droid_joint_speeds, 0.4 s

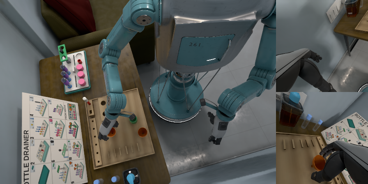R joints -2 36 -1 112 5 -78 56, 415 -430 808, 0 0 -100, 74 -67 0, 59, tips 15 10 125, 24 84 125, 6 84 126. L joints 37 8 -48 107 14 -108 51, 420 37 881, -28 0 -96, -96 0 28, 96, tips 15 12 123, 21 -106 124, 4 -106 125. Torso joints 330. Base. Camera 592 -231 1717, -39 -6 -92, 1 100 -7

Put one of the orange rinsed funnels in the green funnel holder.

[0.00, 0.00, 0.00, -0.01, 0.00, 0.01, 0.00, 0.48, 0.000, 0.016, 0.000, 0.000, -0.012, 0.000, 0.000, -0.013, 0.000, 0.00, 0.00, 0.00, 0.00, 0.00, 0.00, 0.00, 0.00, 0.000, 0.000, 0.000, 0.000, 0.000, 0.000, 0.000, 0.000, 0.000, 0.000, 0.000, 0.000, 0.000]
